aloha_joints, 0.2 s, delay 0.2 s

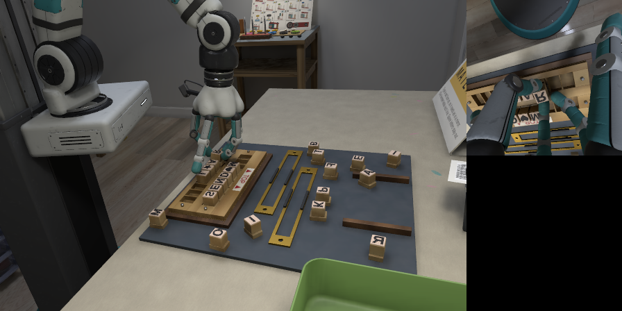R joints 13 8 133 -6 45 -12, 395 -96 55, -12 -4 -99, 99 4 -12, 22, tips 0 -19 146, 106 -35 135, 11 15 146, -11 15 147, -105 -35 136. Torso joints 534. Base. Camera 523 -822 408, -12 89 -45, 99 8 -10
[0.231, 0.147, 2.316, -0.097, 0.789, -0.203, 0.14, 0.000, -0.019, 0.146, 0.106, -0.035, 0.135, 0.011, 0.015, 0.146, -0.011, 0.015, 0.147, -0.105, -0.035, 0.136, 0.534, 0.000, 0.000, 0.000]

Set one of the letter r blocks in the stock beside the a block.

[0.259, 0.138, 2.337, -0.041, 0.741, -0.272, 0.12, 0.000, -0.017, 0.146, 0.110, -0.036, 0.131, 0.011, 0.016, 0.145, -0.011, 0.014, 0.146, -0.110, -0.036, 0.131, 0.534, 0.000, 0.000, 0.000]
